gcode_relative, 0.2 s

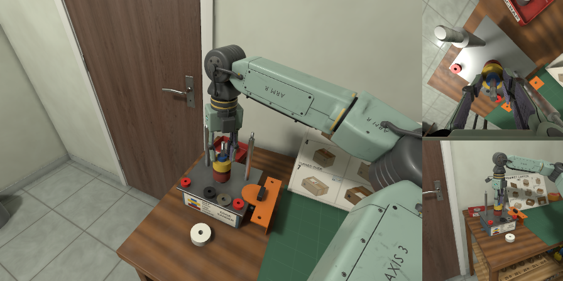R 660 168 184, 0 0 -100, 57 -82 0, 40. Base. Head 22 35. Camera 238 33 544, 76 30 -58, 37 -93 0

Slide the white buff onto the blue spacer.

G91 G1 X-0.4 Y-0.3 Z5.9 A0.0 B0.0 C-1.0 S69.9
